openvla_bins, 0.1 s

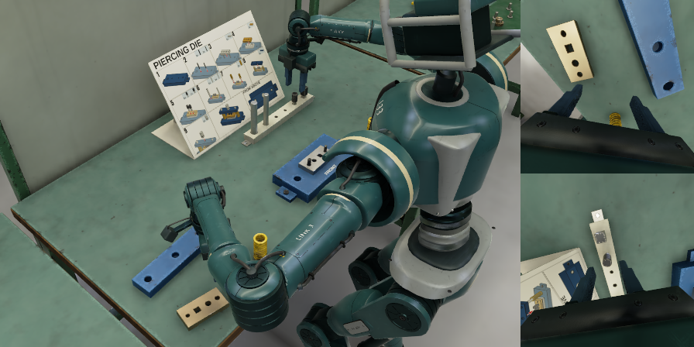R 110 -280 1652, -1 73 68, 75 45 -48, 43. L -100 192 1175, 7 72 69, -17 -67 72, 86. Base. Camera 1834, 0 -73 -68

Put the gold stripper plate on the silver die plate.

128 128 128 128 128 128 101 122 141 117 127 108 113 199 128 128 128
